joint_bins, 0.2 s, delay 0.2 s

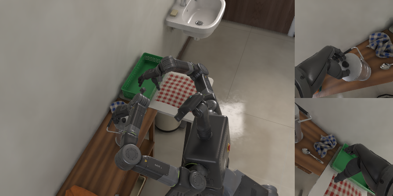R joints 82 68 -29 122 76 -104 42, 456 -328 176, 0 0 -100, 100 0 0, 96, tips 15 -11 123, 21 104 125, 4 105 125, -13 105 122, -28 103 103. L joints 130 11 -89 96 80 -91 87, 511 -47 186, 0 0 -100, -100 -4 0, 40, tips 15 -19 124, 21 -74 125, 4 -74 125, -12 -75 122, -27 -77 110. Torso joints 145. Base. Camera 34 998 1656, 21 -63 -75, -95 -31 -1

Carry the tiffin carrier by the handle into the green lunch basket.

168 106 91 94 130 119 122 167 128 136 128 128 121 128 128 121 128 128 121 128 129 124 130 133 143 133 130 134 124 114 108 128 128 128 128 128 128 128 128 128 128 128 128 128 128 128 128 128 128 128
